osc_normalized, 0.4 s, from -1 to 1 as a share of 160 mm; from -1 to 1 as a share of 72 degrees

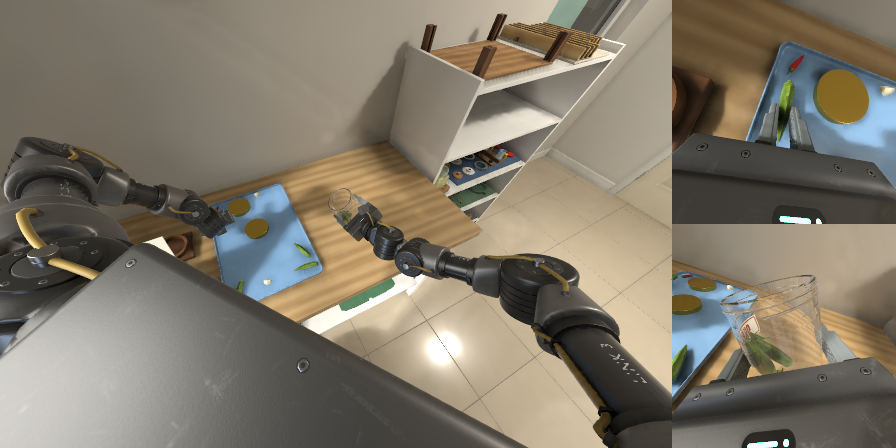R 577 214 145, 52 82 -26, 81 -38 45, 82. L 388 660 30, 34 57 -75, 86 -52 0, 16. Base. Head 26 53. Camera 118 33 720, 54 26 -80, 43 -90 0

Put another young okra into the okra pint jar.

[0.000, 0.000, 0.000, 0.000, 0.000, 0.000, -0.27, 0.080, -0.235, 0.444, -0.044, 0.035, -0.168, 0.84, 0.000, 0.000, 0.000, 0.000, 0.000]
